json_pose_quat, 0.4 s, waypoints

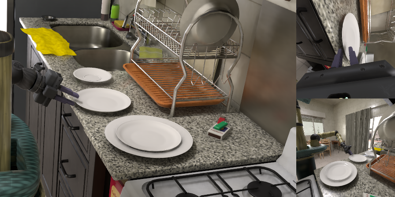R 389 -350 25, -4 -89 -45, -2 -45 90, 20. Camera -1090 86 719, 83 -40 -40, -38 -92 12
{"arm": {"position": [0.389, -0.350, 0.025], "rotation": [0.526, 0.850, -0.022, -0.012], "gripper": 0.020}}

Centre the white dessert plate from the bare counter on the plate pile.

{"arm": {"position": [0.389, -0.366, 0.023], "rotation": [0.526, 0.850, -0.021, -0.011]}}
